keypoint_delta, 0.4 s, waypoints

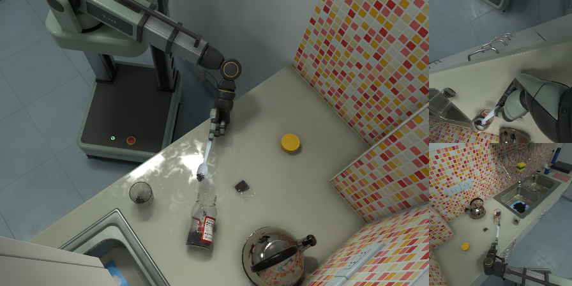R 26 1070 436, -24 -5 -97, 5 100 -6, 0, tips 15 39 124, 17 52 126, 6 45 64, -10 42 57. Camera 2004, 3 93 36, 100 -3 0

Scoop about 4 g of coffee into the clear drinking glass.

R456449484466499512467508512t502508498i501492498m500500500r500499501
